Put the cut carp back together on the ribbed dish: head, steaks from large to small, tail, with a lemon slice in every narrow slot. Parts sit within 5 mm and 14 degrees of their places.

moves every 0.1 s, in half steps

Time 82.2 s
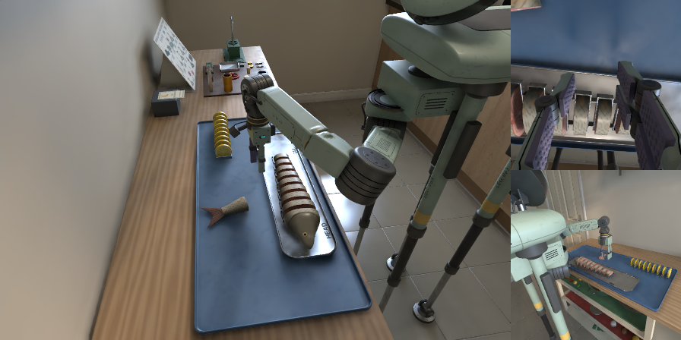C539 R500652446501600501477499597043e553608375

R422498395499486502500e529482492
R421496392499486502500
R427498401499488502500
R434500412497490501500
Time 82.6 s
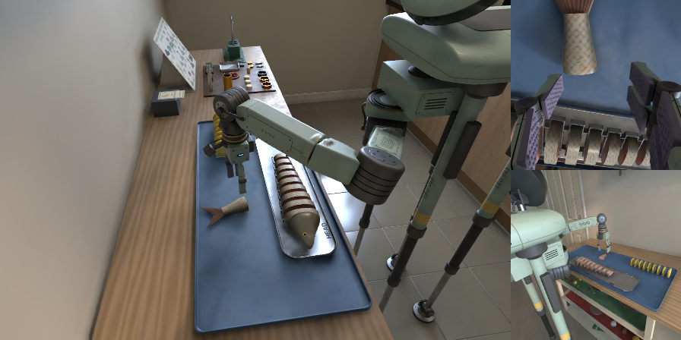C539 R482651422501600501467499594067e557606374

R454498441497494501500
R471500463499496502500
R487500483498498503500
hold
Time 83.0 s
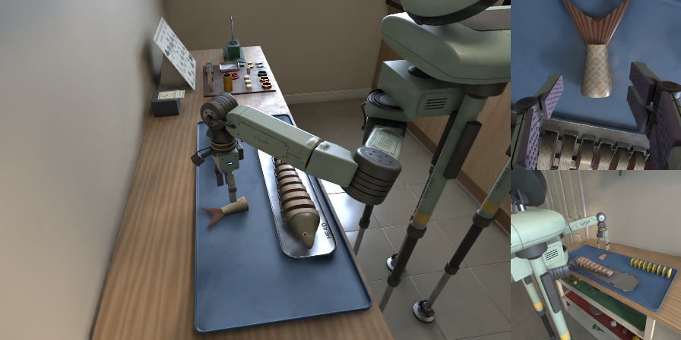C539 R477651415500600500464500593067e556607374

hold
hold
R499500502
R498498503500498500500
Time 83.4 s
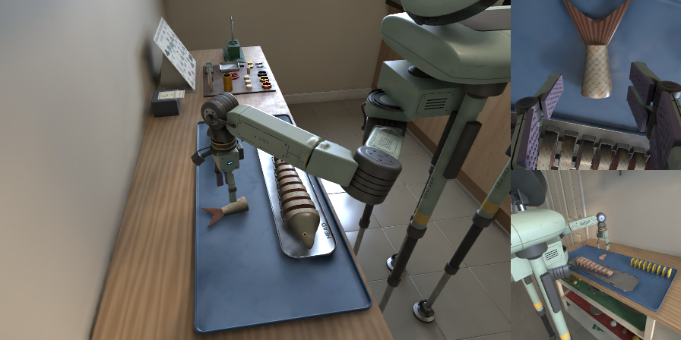C539 R477651415500600500464500593067e556607374

hold
hold
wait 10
R506510501
R511520505
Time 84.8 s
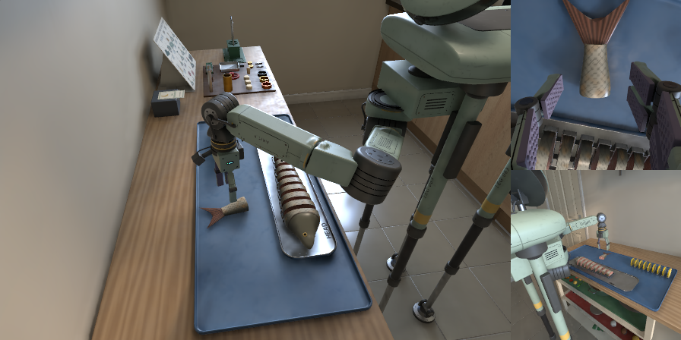C539 R478652416500600500463500593067e556607374

R521540508
R526554511
R524560510
R516556505
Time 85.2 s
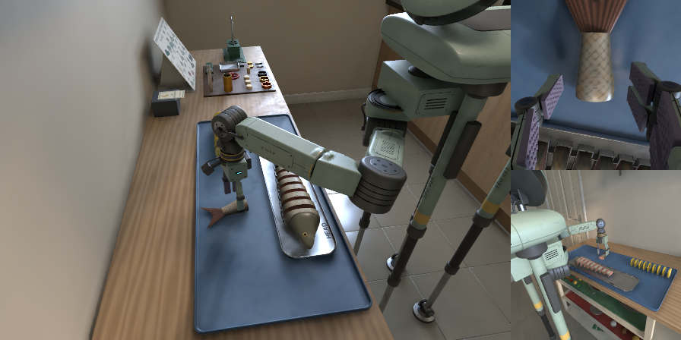C539 R482663418500600500463500593067e559611372

R508546503
R502532501501500498473
R500518500
R500508500500500500500
